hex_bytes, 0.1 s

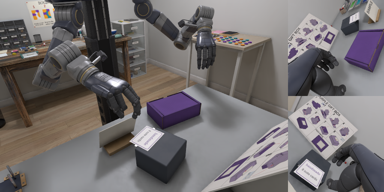R -60 297 425, 33 93 -18, 81 -37 -45, 40, tips 15 19 124, 24 74 126, 6 74 125, -10 40 66, -22 40 59. L 233 294 774, -2 99 -13, 15 14 98, 50, tips 15 -14 124, 21 -79 125, 4 -79 125, -12 -80 121, -28 -82 109. Base. Camera 473, -2 50 87, 100 5 0

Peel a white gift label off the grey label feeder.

7E57ED8637C77FB7FE95B8008008008008008008008008008008008008008008008008008008008008007A6800800800800800800800800800800800800800800800800800800
